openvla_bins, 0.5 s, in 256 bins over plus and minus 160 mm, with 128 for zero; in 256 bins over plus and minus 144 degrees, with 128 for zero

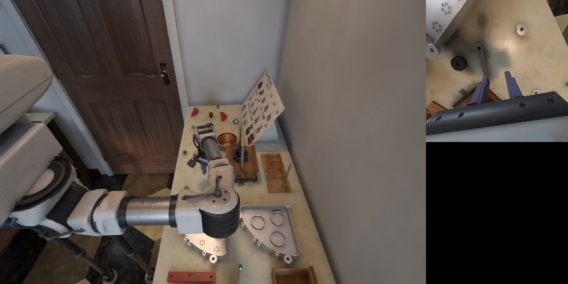R -18 138 916, 5 75 66, -87 -29 40, 34. Base. Camera 786, -5 -74 -67

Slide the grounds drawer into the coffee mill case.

129 134 129 128 128 128 70 128 128 128
